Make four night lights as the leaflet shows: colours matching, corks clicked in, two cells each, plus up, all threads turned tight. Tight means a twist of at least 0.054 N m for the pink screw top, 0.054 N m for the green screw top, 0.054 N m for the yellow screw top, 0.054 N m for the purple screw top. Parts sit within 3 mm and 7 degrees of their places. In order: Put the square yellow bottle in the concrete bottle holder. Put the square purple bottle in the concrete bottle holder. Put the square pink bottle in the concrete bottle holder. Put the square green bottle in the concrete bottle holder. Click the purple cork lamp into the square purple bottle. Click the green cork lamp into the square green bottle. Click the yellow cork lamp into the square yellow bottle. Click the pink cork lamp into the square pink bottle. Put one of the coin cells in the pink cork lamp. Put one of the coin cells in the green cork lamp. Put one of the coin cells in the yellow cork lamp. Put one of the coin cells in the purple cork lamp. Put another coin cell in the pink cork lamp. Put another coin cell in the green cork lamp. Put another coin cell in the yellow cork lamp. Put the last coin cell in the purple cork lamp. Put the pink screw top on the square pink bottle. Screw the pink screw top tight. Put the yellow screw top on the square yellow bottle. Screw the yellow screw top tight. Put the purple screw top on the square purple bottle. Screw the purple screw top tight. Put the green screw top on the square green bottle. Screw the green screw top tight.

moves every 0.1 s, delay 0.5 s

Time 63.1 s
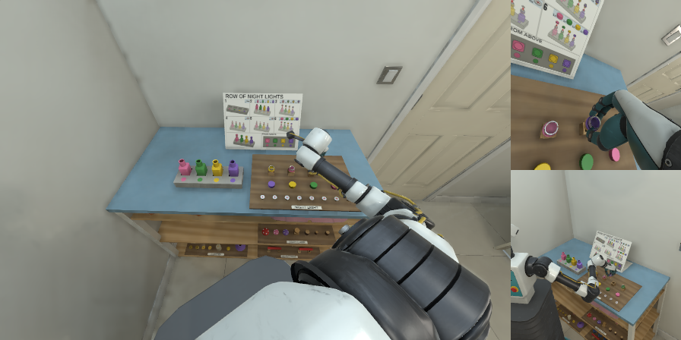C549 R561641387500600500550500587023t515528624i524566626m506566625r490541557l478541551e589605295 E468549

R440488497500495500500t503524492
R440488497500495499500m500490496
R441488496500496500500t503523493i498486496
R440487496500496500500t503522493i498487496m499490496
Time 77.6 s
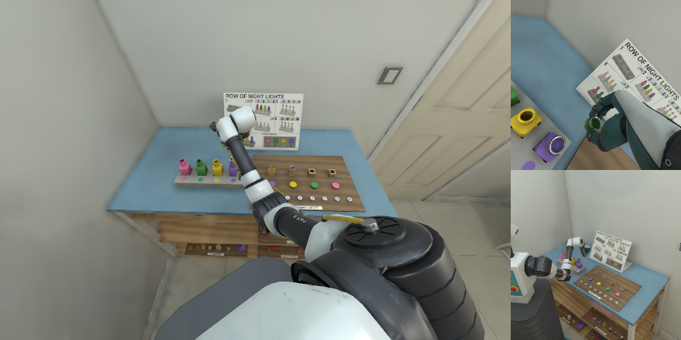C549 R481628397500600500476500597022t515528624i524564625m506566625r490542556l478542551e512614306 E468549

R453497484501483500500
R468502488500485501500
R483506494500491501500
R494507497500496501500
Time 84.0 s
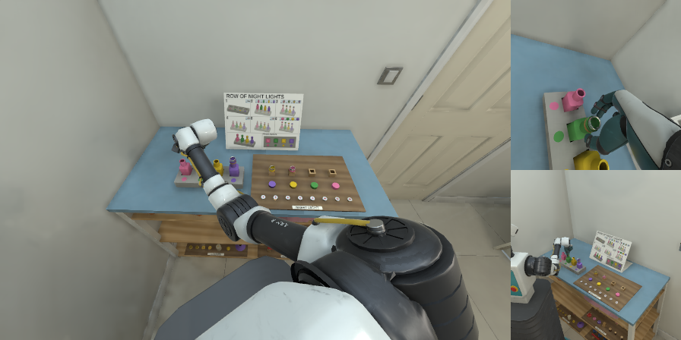C549 R438637384500600500431500572040t515520624i524574625m506574625r490541564l478540558e492606299 E468549

R562499502
R562508502
R561511502
R560512502
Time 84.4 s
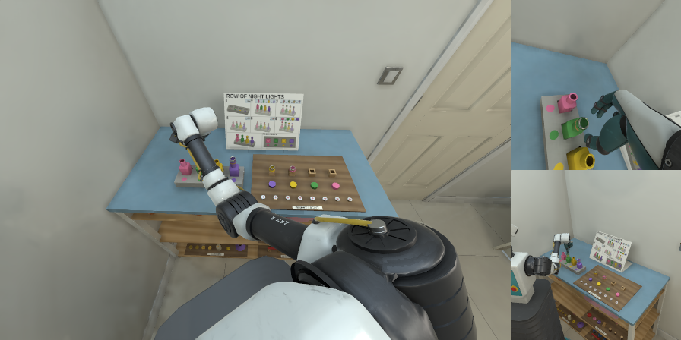C549 R442624384500600500431500572040t515520624i524575626m507574625r490541566l479540559e492605301 E468549

R560512501
R561512501
R561511502
R561512502
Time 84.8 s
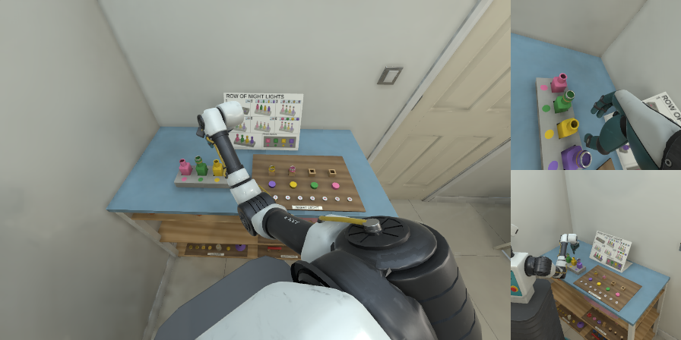C549 R465622385500600500431500572040t515520624i524575626m507574625r490541566l479540559e507612305 E468549

R560515502
R556520501
R547525501
R535529501
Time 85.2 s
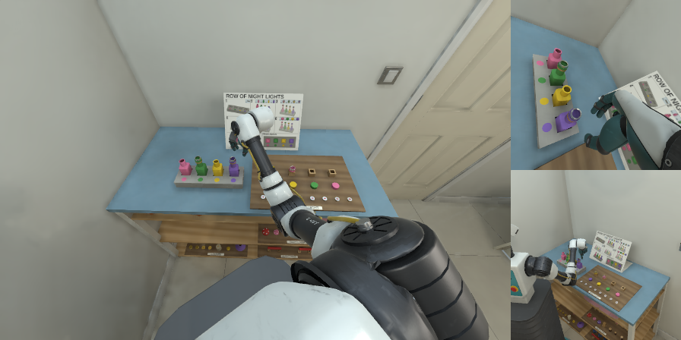C549 R488627386500600500431500572040t515520624i524575626m507574625r490541566l479540559e531618306 E468549

R523532500
R513531500
R506526499
R501517499
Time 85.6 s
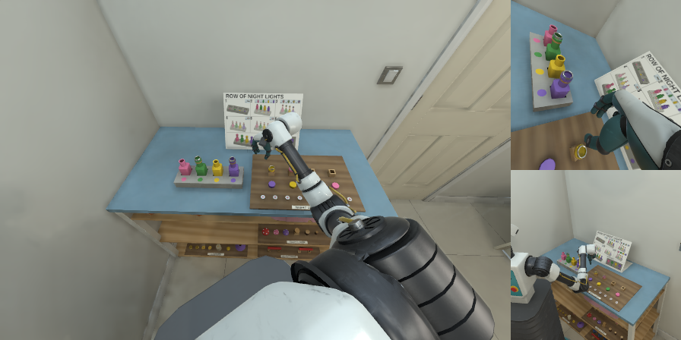C549 R511634388500600500431500572040t515520624i524575626m507574625r490541566l479540559e561616305 E468549

hold
hold
hold
hold
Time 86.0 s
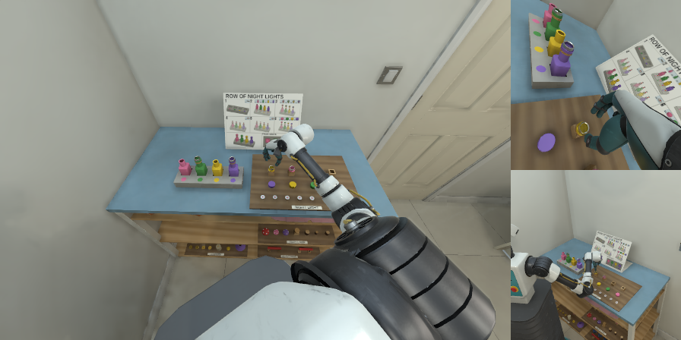C549 R522646388500600500431500572040t515520624i524575626m507574625r490541566l479540559e572614301 E468549

hold
hold
hold
R499498500
hold
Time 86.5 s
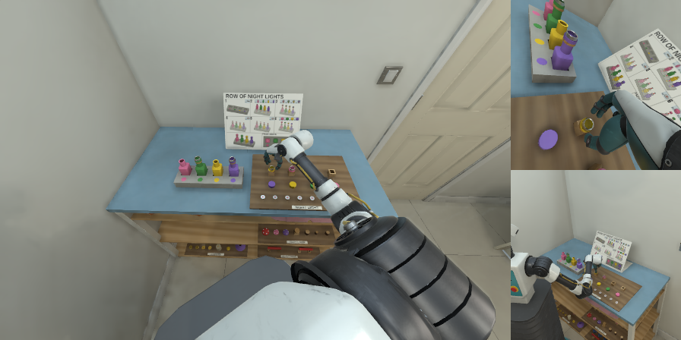C549 R523651388500600500431500572040t515520624i524575626m507574625r490541566l479540559e571615299 E468549

hold
R499499499
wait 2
R499504499
R499510499
R499514499
R499514499t500505500i500492499m500494500
R499509499t500511500i500487499m500488500
R500504499t500511500m500488500
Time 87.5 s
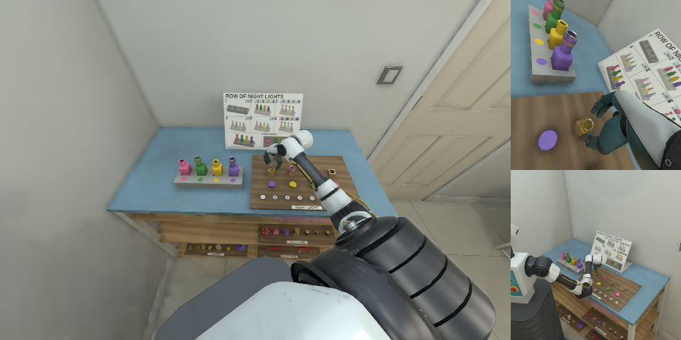C549 R523651389500600500431500572040t515520624i524575626m507574625r490541566l479540559e571615300 E468549

R500500499t500508500i500498500m500495500
Rt500506498i499496499m499497498
Rt502522492i498488496m499490495r500500497l500500498
Rt504535485i497481493m499483492
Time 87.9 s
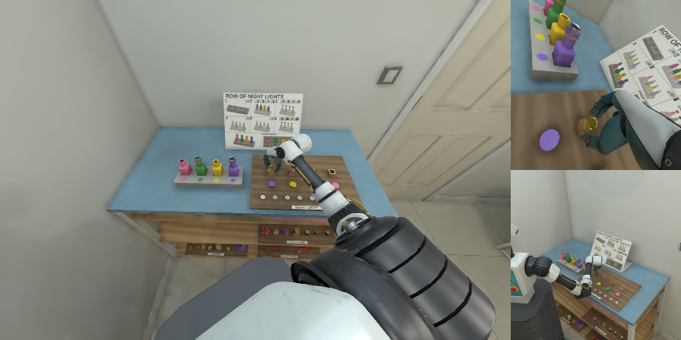C549 R522656389500600500431500572038t515521624i524573626m507573625r490541566l479540559e569617298 E468549

Ri497480493r500500497l501500497
Rt503527490i497484495m500487495r500500497
Rl501501498
R499495499t503526491i497485495m499488495r500500497l500500498
